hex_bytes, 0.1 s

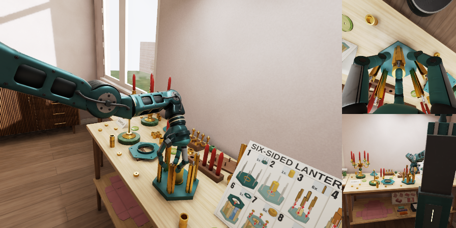R 43 396 567, -6 99 -9, -61 4 79, 42, tips 0 -29 153, 25 15 153, -26 15 152. Base. Camera 544, 3 33 95, 100 -9 0

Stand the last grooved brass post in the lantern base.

80E7FB788800800800B67800800800800800800800800800800800800
